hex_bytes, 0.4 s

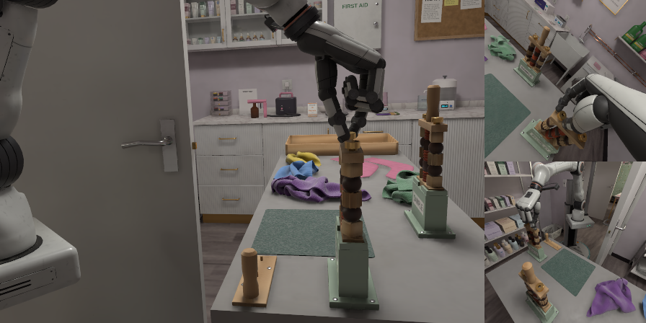R 189 103 740, 3 100 0, 100 -3 4, 0, tips 5 53 176, 39 79 178, 10 64 99, -14 59 88, -30 58 80. Base. Camera 1187, -1 20 98, 100 5 0

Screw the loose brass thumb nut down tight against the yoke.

800800800800800800FFF8577FE7FE7D27F97FD800800800800800800800800800800800800
